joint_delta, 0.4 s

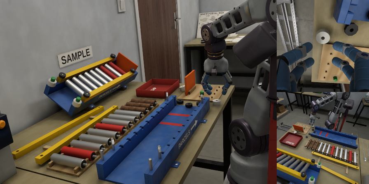R joints 45 -24 133 -9 60 -51, 466 -223 64, 4 -23 -97, 99 16 0, 39, tips 18 -28 147, 18 28 147, -18 27 147, -18 -27 147. Torso joints 59. Camera 205 887 434, 48 -83 -30, -88 -47 -10

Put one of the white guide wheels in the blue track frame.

R499502506499492501499t500500500i500500500m500500500r500500500
